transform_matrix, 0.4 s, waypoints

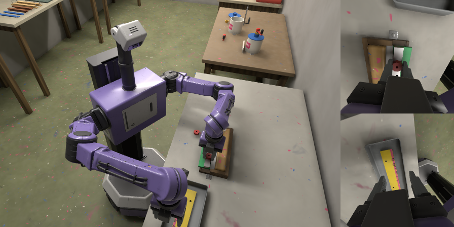R 610 -240 135, 0 0 -100, -87 -50 0, 64. L 506 80 52, 0 0 -100, -88 -47 0, 26. Base. Camera 822 -431 871, -53 48 -70, 66 75 1
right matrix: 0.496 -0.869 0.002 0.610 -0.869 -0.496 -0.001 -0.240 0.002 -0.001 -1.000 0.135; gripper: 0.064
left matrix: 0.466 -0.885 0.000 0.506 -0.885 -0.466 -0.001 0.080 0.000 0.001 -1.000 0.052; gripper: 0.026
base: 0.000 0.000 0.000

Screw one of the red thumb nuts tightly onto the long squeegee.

right matrix: 0.503 -0.864 0.002 0.610 -0.864 -0.503 -0.001 -0.240 0.002 -0.001 -1.000 0.135
left matrix: 0.193 -0.981 -0.001 0.506 -0.981 -0.193 -0.001 0.080 0.000 0.001 -1.000 0.052; gripper: 0.000
base: 0.001 0.000 -0.001
